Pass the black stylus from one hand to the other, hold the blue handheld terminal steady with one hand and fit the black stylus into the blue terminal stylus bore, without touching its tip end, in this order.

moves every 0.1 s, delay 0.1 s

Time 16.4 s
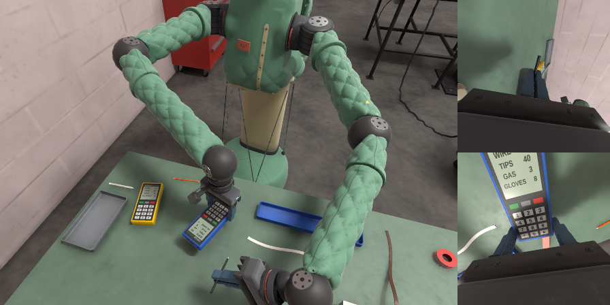C546 R495681362499600496419502559069e421603465 L490667309417547530462413532004e605636401

R534487499492486502500 L506500515
R527490500493489502500 L504500513
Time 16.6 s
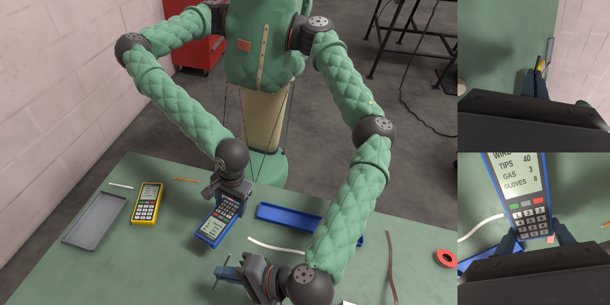C546 R502679361498599490413503550069e425600464 L491667312417547530462413532004e609636402

R517492500495493501500 L502499510
R507496501497496500500
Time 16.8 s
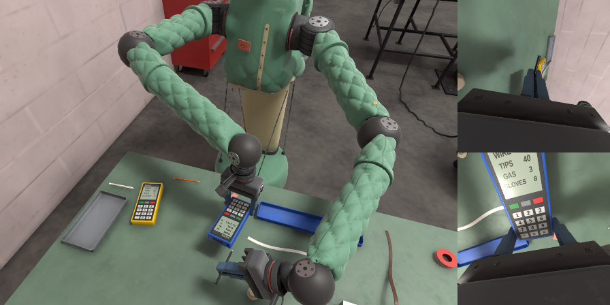C546 R508677361497599486410504543069e426599464 L492668314417547530462413532004e611637402

hold
hold
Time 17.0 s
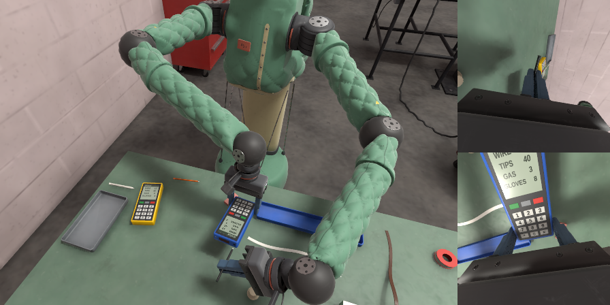C546 R509677361498599484409504541069e426599464 L492668315417547530462413532004e612637402

L500498502
hold
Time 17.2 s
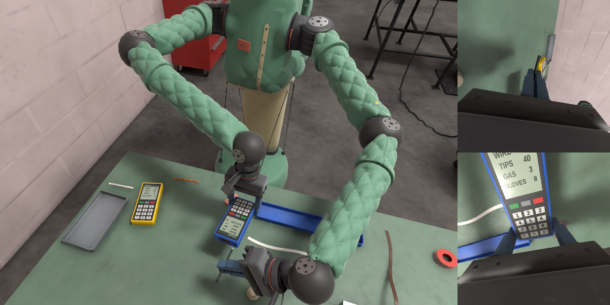C546 R509677361498599484409505541069e426599463 L492668315417547531462413532004e612637403

L500498502
L500498502
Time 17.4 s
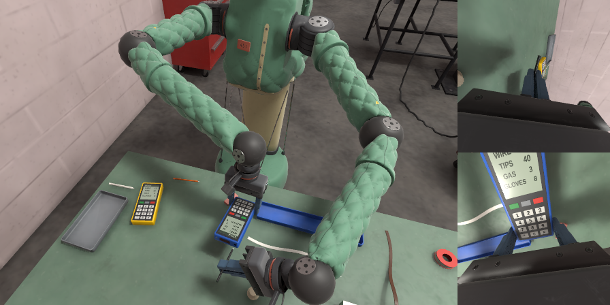C546 R509677361498599484409505541069e426599463 L492668315417547530462413532004e612637403

R499497501
hold
L500498502
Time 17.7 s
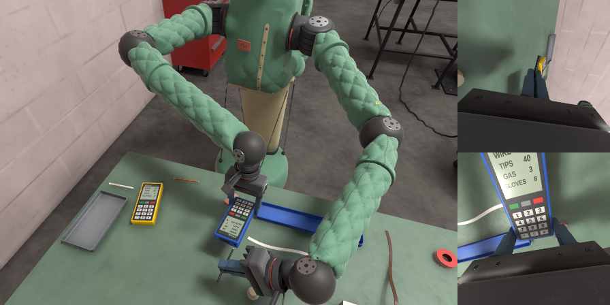C546 R509677361498599484409505541069e426599463 L492668315417547531462413532004e612637403

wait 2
L500498503
L500500504
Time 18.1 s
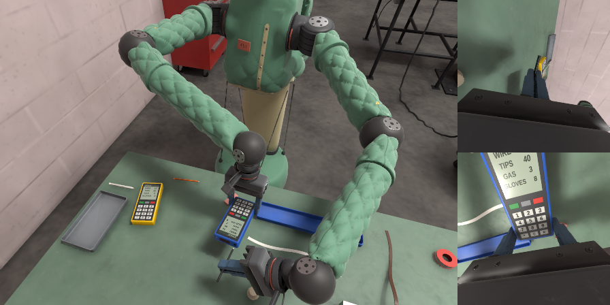C546 R509677361498599484409505541069e426599463 L492668315417547531462413532004e612637403

L501501505
L502500506
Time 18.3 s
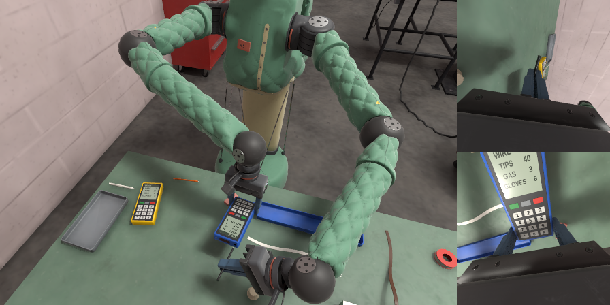C546 R509677361498599484409505541069e426599463 L492668316417547531462413532004e613637403

L502499506
L502499507
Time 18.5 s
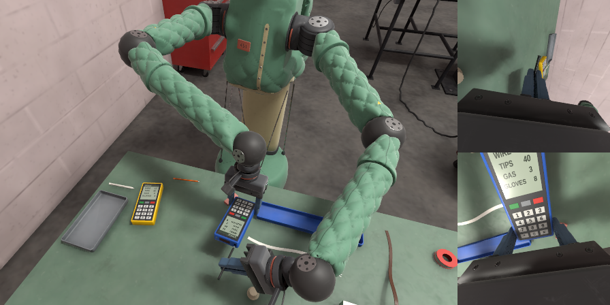C546 R509677361498599484409505541069e426599463 L493669317417547530462413532004e615638403

L501499507
L501498506
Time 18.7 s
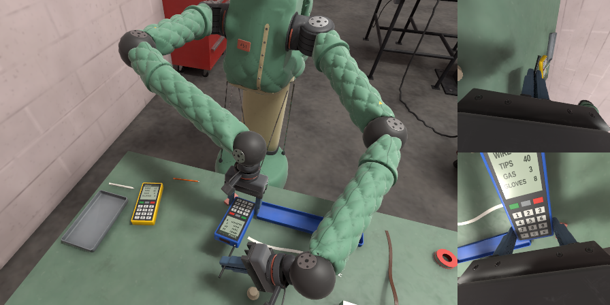C546 R509677361498599484409505541069e426599463 L494669318417547530462413532004e616638404

L501498506
L502499506
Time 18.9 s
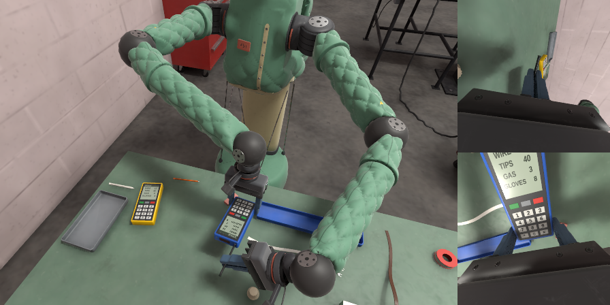C546 R509677361498599484409505541069e426599463 L494669319417547531462413532004e617638404

L502499505
L501498504
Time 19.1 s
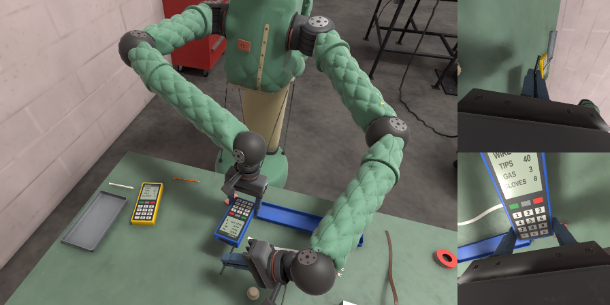C546 R509677361498599484409504541069e426600463 L494669320417547530462413532004e618639404

hold
hold
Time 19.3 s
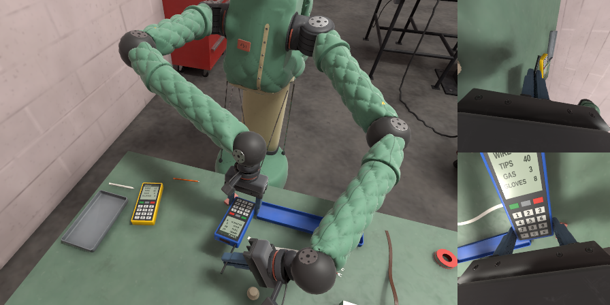C546 R509677361498599484409505541069e426600463 L495669320417547531462413532004e619639404

hold
L501498505
L503499509
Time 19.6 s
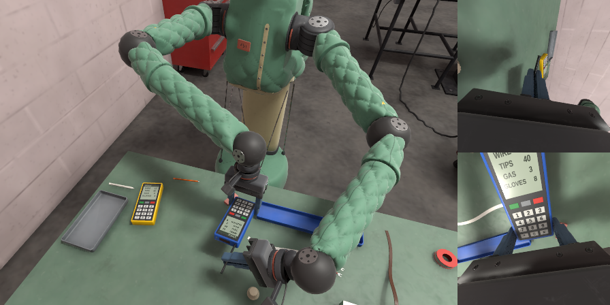C546 R509677361498599484409505541069e426599463 L494669320417547531462413532004e619639404

L505500512
L505500514
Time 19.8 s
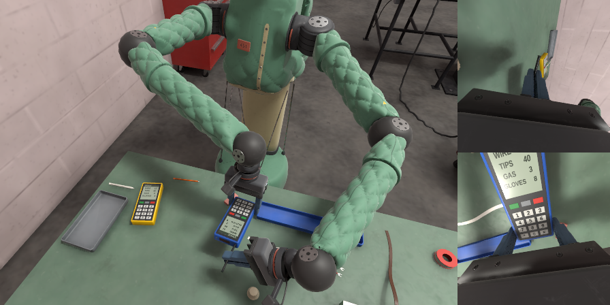C546 R509677361498599484409505541069e426599463 L495670322417547530462413532004e622639405

L505500513
L503500512
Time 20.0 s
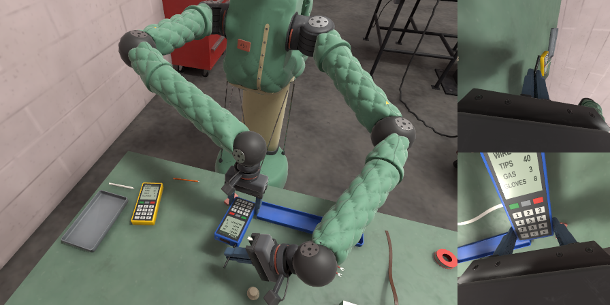C546 R509677361498599484409505541069e426599463 L497670325417547530462413532004e625640406

L502499507
L500498503500500500512
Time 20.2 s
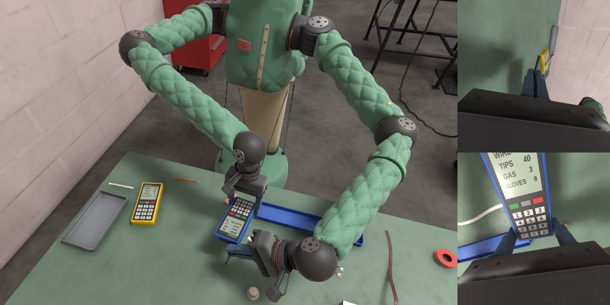C546 R509677361498599484409504541069e426600463 L497670327417547530462413532004e627640406

hold
hold
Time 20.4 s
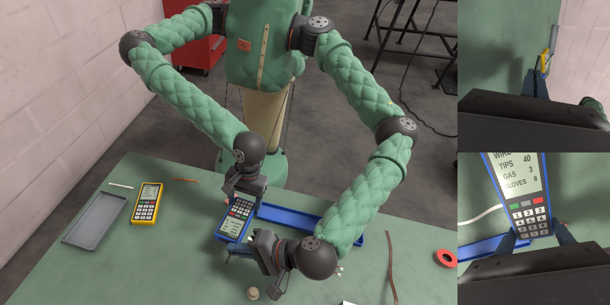C546 R509677361498599484409505541069e426600463 L497670327417547530462413532004e627640406

hold
L500497501
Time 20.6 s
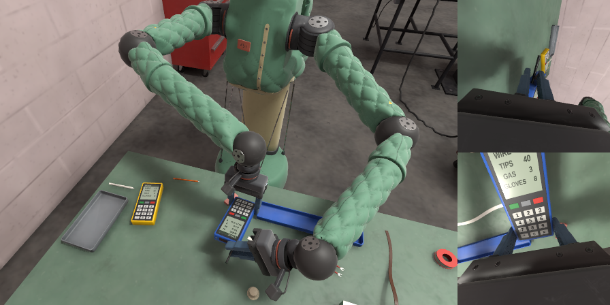C546 R509677361498599484409505541069e426599463 L497670327417547530462413532016e627640406

L498496494500501500500
L494495487501501499500
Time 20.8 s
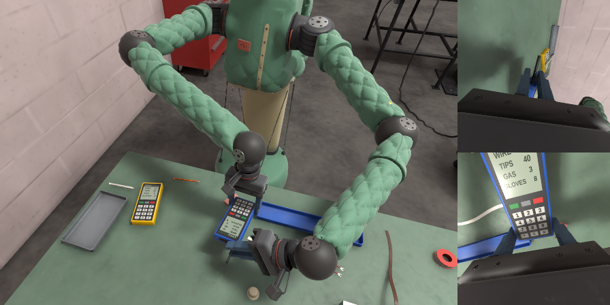C546 R509677361498599484409505541069e426599463 L498670326417547531462413532016e625640406

L491494480501502499500e456497489
L490493478e452494488
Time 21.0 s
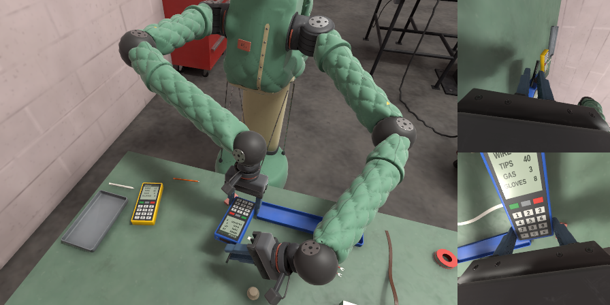C546 R509677361498599484409505541069e426599463 L496669323418548532462413532016e619639404

L492493480500502499500e451497490
L494494485e455500491
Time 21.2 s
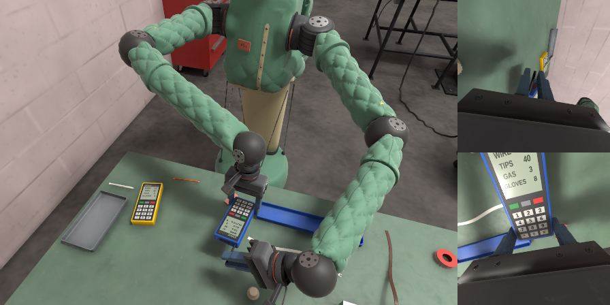C546 R509677361498599484409505541069e426599463 L494668317419547533462413532016e612637403

L497496492
L499497498500500500500
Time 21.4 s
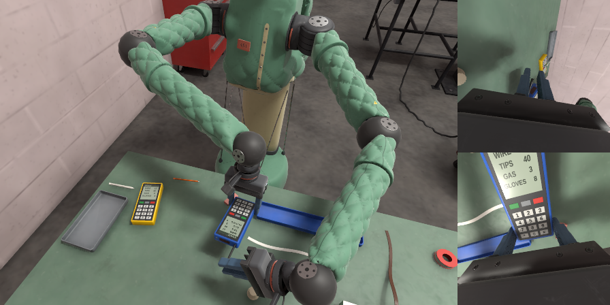C546 R509677361498599484409505541069e426600463 L493668314419548534462413532016e608637402

R500497502
L499498503500500500485
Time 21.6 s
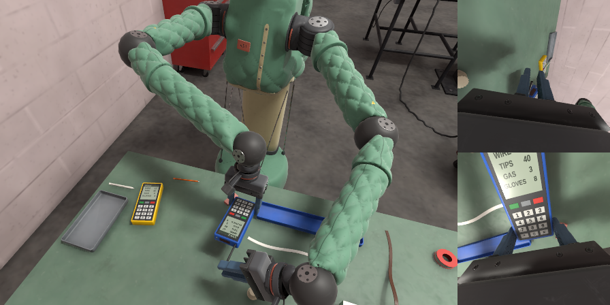C546 R509677361498599484409505541069e426599463 L493668314419548535462413532016e607637402

hold
hold
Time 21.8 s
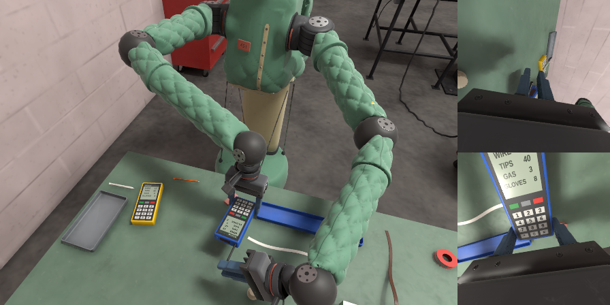C546 R509677361498599484409505541069e426599464 L493668314419548535462413532000e608637402

hold
L500498502
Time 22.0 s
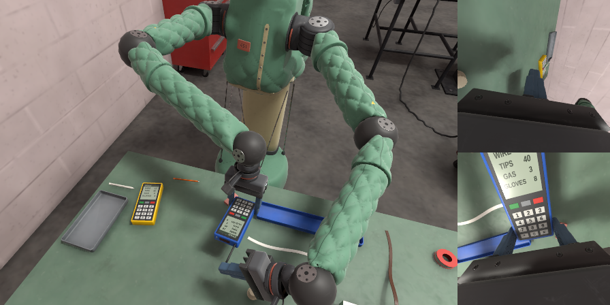C546 R509677361498599484409505541069e426599464 L493668314419548535462413532000e608637402

L502499506
L504499511
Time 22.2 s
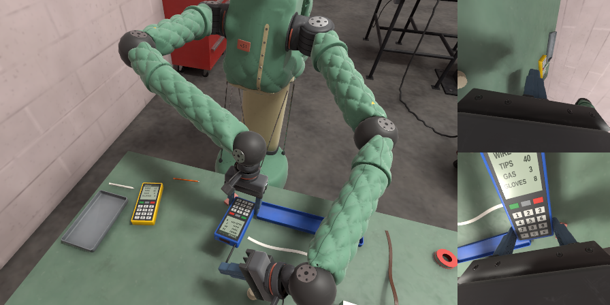C546 R509677361498599484409505541069e426599463 L493668314419548535462413532000e609637402

L506500515
L507501517
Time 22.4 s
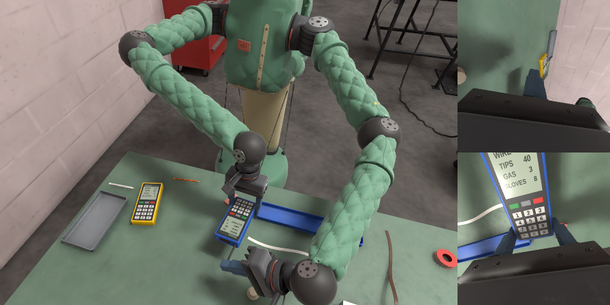C546 R509677361498599484409505541069e426600463 L494668317419548534462413532000e613638403

L507501519
L507501519e508505503
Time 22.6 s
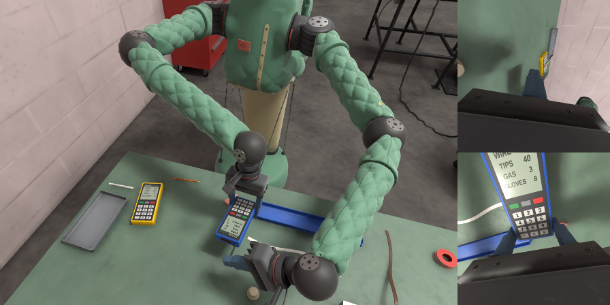C546 R509677361498599485409504540069e426600463 L496669321419548534462413532000e618639404

L506501518e506502502
L506501517e504505502
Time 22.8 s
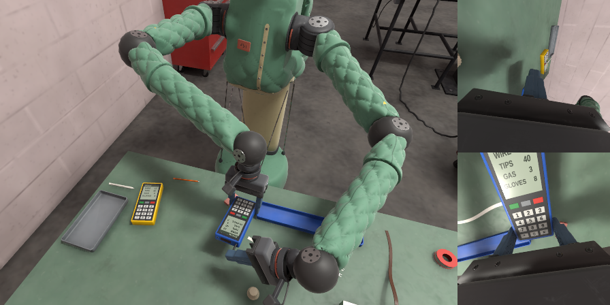C546 R509677361498599485409505540069e426599463 L497669324419548534462413532000e622638405

L505501514
R498497500 L504500511
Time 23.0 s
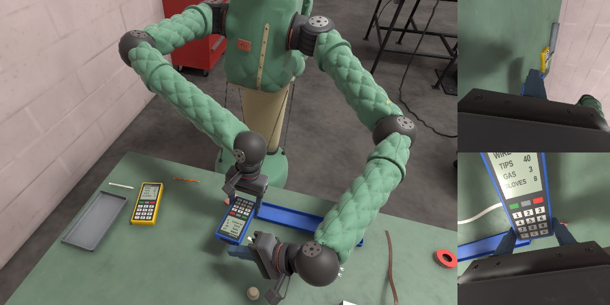C546 R509677361498599485409505540069e426599463 L498670326419548534462413532000e625639406

L503500509
L502499507
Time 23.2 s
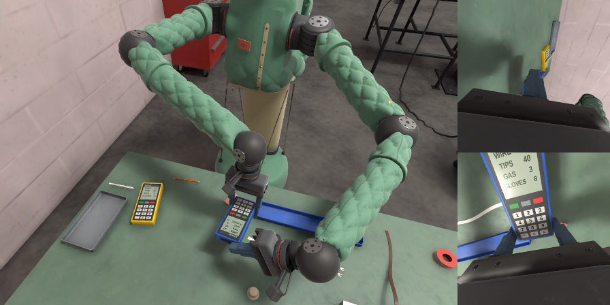C546 R509677361498599485409505540069e426599463 L499670328419548534462413532000e627639406

L501499505
hold
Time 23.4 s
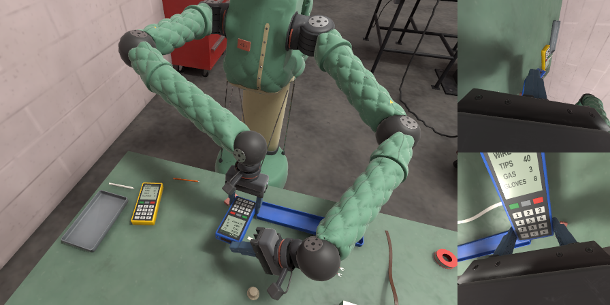C546 R509677362498599485408505540069e426599463 L499670328419548534462413532000e627639407

hold
hold
L499498502
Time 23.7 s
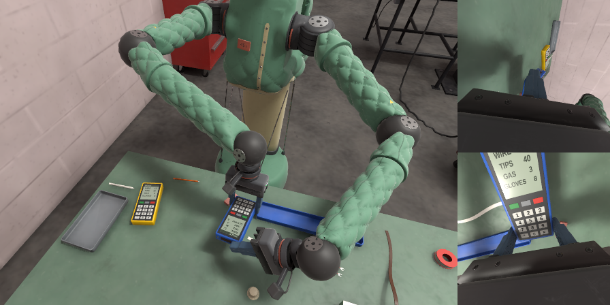C546 R509677362498599485408505540069e426599463 L499670328419548534462413532000e627639407

L498497498
R497497499 L498495492
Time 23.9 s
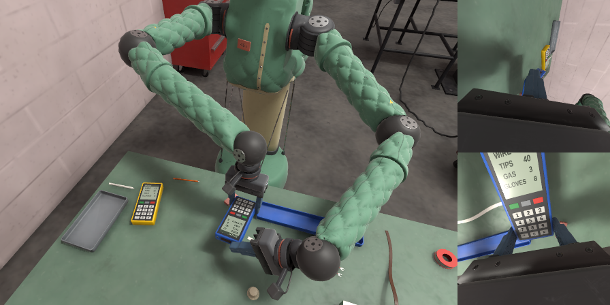C546 R509677361498599484409505540069e426599463 L499670327419548534462413532000e626639406

R496499500500502500500 L499493486500501499540
R490501502502504500500 L504489483500500499540
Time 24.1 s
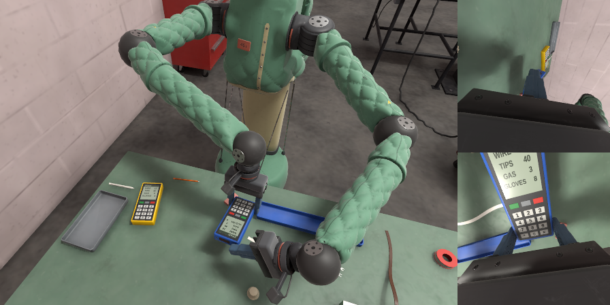C546 R508677361498599484409504542069e426599463 L499669324419548535462413532000e623639405

R482503503504507499500 L509486482500500500540
R473505503505510498500 L514485484500500500539
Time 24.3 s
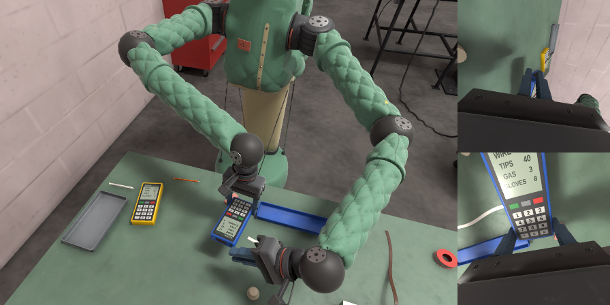C546 R505678361498599488411504546069e425600464 L501667320419548535462413532032e621637404

R468508504507513498500 L514486488e482494495
R469510504507513498500 L510490493
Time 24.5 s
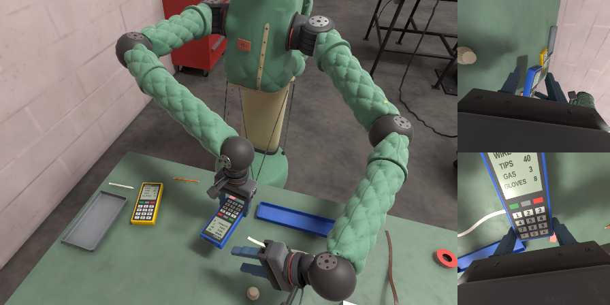C546 R498680362499600493416503554069e421603465 L504664317419548535462413532050e620636404

R472513503506511499500 L506493497
R481518502503507500500 L501496500
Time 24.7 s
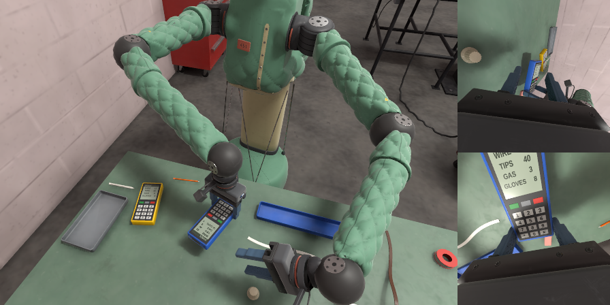C546 R492683362500600498421501562069e419605466 L505663316420548535462413532050e620635404

R490522502502504500500 L500497501
R497520502
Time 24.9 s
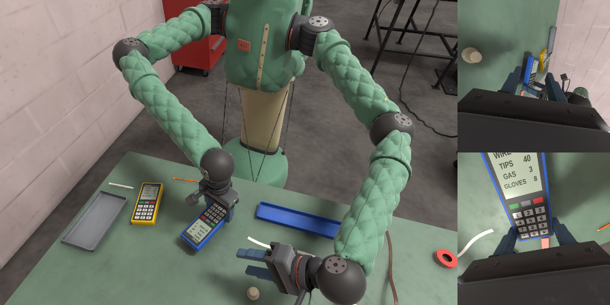C546 R489689362500600500423500564069e419608466 L505663315420548535462413532050e620635404

R500515502
R500508502
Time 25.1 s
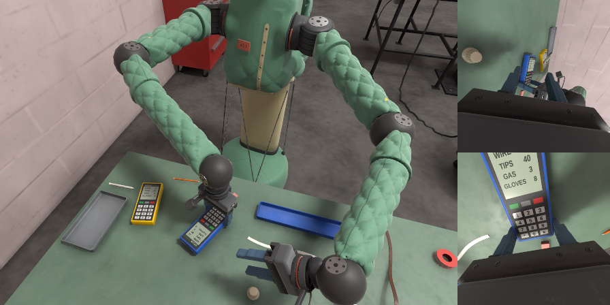C546 R490693362500600500424500564069e419611466 L506663315420548535462413532050e620635404

R499502501
hold
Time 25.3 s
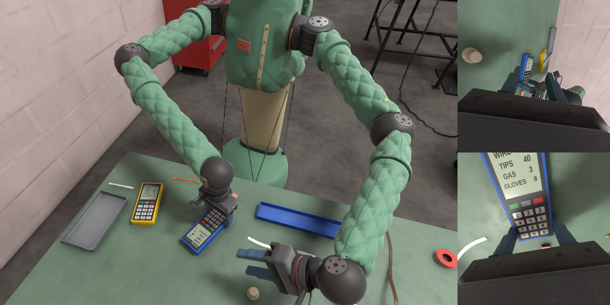C546 R489693362500600500424500564069e419611466 L505663316420548535462413532050e620635404

L500498501
hold
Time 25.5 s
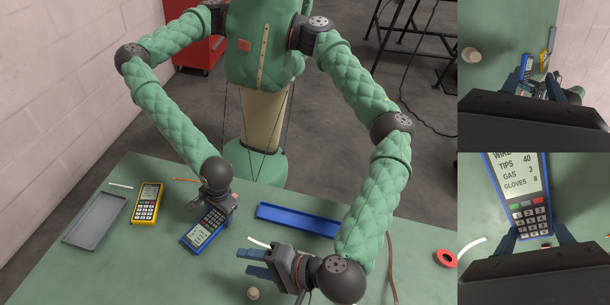C546 R489693362500600500423500564069e419611466 L506663315420548535462413532050e620635404

hold
R500498502
hold
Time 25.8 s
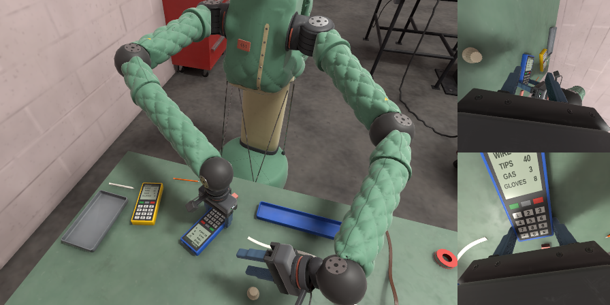C546 R489693362500600500424500564069e419611466 L506663315419548535462413532050e620635404

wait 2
R499498501500500500519
hold
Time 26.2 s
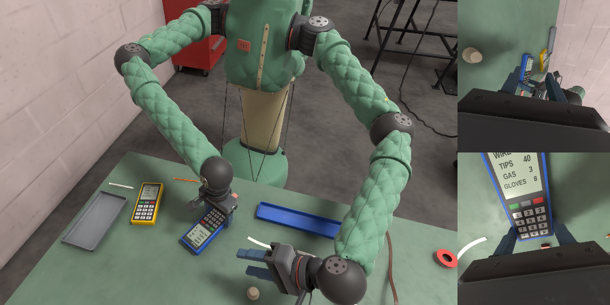C546 R489693362500600500423500564069e419611466 L506663315419548535462413532050e620635404

hold
hold
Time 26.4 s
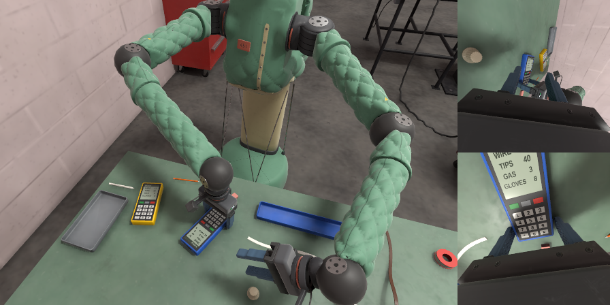C546 R489693362500600500423500564088e419611466 L506663315419548535462413532050e620635404

hold
R500494501
R500489501
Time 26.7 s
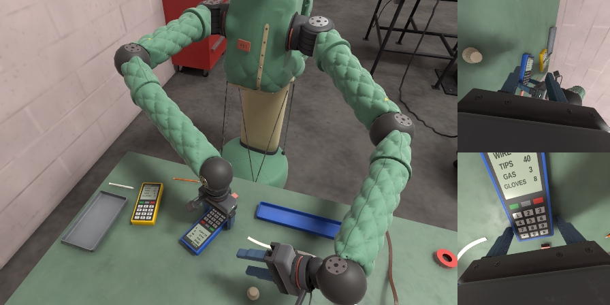C546 R489693362500600500424500564088e419611466 L506663315419548535462413532050e620635404

R500478501
R499468502
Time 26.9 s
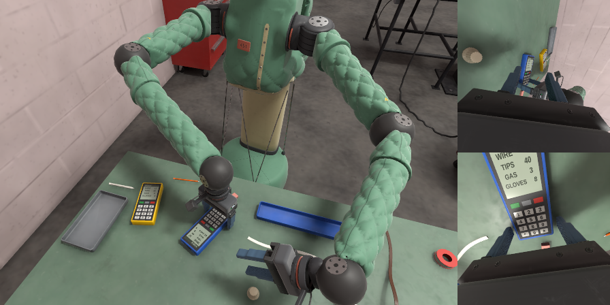C546 R489691362500600500423500564088e419609466 L506663315420548535462413532050e620635404

R499460502
R500457502
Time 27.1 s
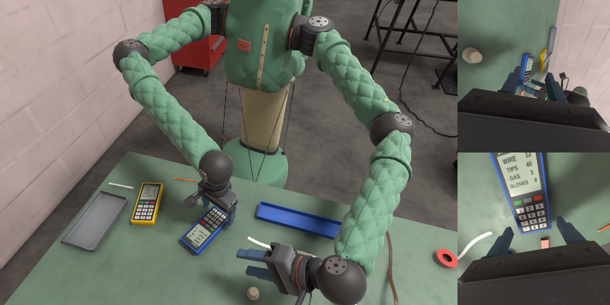C546 R489683362500600500424500564088e418605467 L506663315419548535462413532050e620635404

R500462501
R500472501
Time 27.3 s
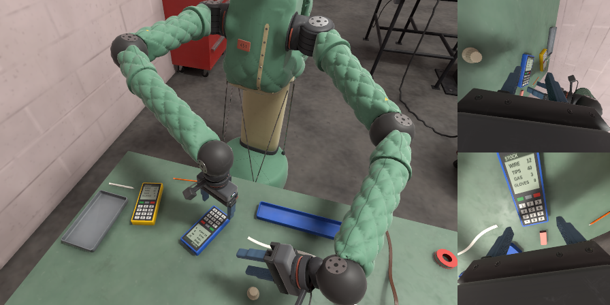C546 R489674362500600500423500564088e418601467 L506663315419548535462413532050e620635404

R499484502
hold
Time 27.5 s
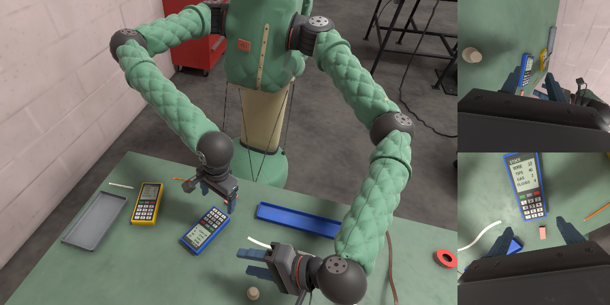C546 R490669362500600500424500564088e418599467 L506663315419548535462413532050e619635404

hold
hold
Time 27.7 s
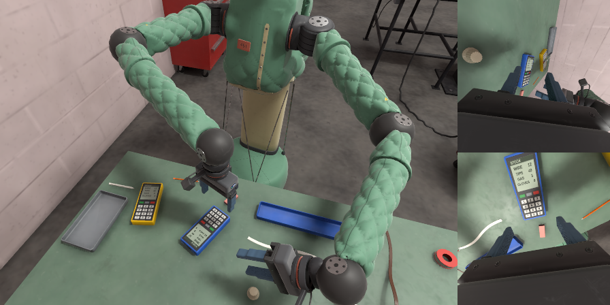C546 R489669362500600500424500564088e418599468 L505663315420548535462413532050e619635404

R500498501
hold
hold
